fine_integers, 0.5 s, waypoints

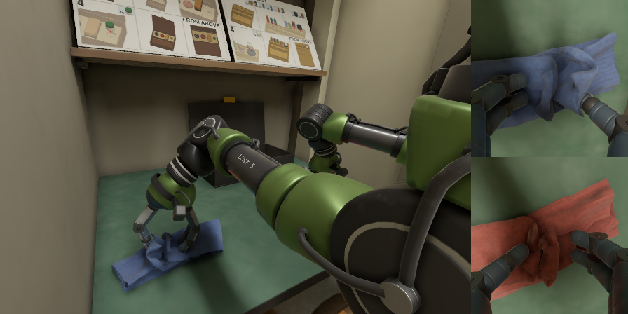R 467 -117 38, 3 14 -99, 18 97 14, 45, tips 0 -32 145, 12 30 146, -12 30 146. L 468 315 38, 3 14 -99, 18 97 14, 45, tips 0 32 145, 12 -31 146, -12 -31 147. Base. Camera 76 388 355, 82 -48 -31, -49 -87 4
46748,-11675,3818,2810,31076,2194,4484,0,-3155,14534,1152,3043,14634,-1152,3034,14633,46780,31508,3847,2772,31067,2202,4542,0,3187,14534,1152,-3077,14632,-1151,-3053,14655,0,0,0

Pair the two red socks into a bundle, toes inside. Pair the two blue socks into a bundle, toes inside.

46744,-14043,8110,2109,30610,2920,4859,0,-3355,14534,1151,3243,14634,-1151,3199,14633,46835,29208,8099,2781,31054,2465,4796,0,3387,14534,1151,-3277,14632,-1152,-3253,14655,14,6,2
